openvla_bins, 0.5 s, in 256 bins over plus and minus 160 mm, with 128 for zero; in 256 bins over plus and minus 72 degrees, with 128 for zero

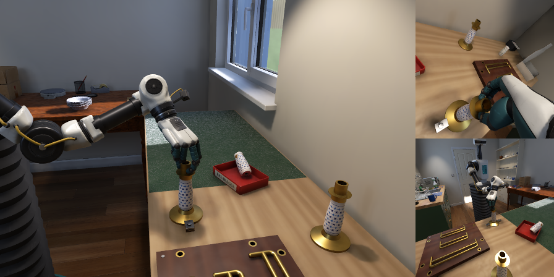R -61 75 793, -2 93 37, 76 25 -60, 20, tips 10 30 124, 25 64 125, 7 66 125, -10 41 57, -21 41 52. Base. Camera 526, 2 -93 -37

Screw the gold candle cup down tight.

128 128 128 128 129 128 17 130 126 128 128 130 129 127 129 128 127 129 128 128 128 128 128 128 128
